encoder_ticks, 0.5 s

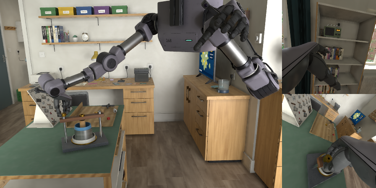R joints 51 12 25 -14 -107 144, 511 -467 199, 0 0 -100, -91 -42 0, 26, tips 15 27 124, 22 68 125, 5 68 125, -12 43 55, -28 40 51. L joints 19 38 126 2 -74 80, 566 430 598, 79 -15 -59, -46 -78 -42, 96, tips 15 12 123, 26 -105 124, 5 -106 125, -16 -106 122, -40 -102 103. Torso joints 803. Base. Camera 1095 722 607, -69 -68 -24, -70 71 -2
2623,2180,2332,1889,835,3684,26,15,27,124,22,68,125,5,68,125,-12,43,55,-28,40,51,2265,2476,3487,2068,1203,2961,96,15,12,123,26,-105,124,5,-106,125,-16,-106,122,-40,-102,103,803,0,0,2048

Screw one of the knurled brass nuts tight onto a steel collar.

2368,2161,2758,1733,923,3188,36,15,21,124,22,71,125,5,72,125,-12,40,63,-28,39,56,2265,2476,3487,2068,1203,2961,96,15,12,123,26,-105,124,5,-106,125,-16,-106,122,-40,-102,103,803,0,0,2048
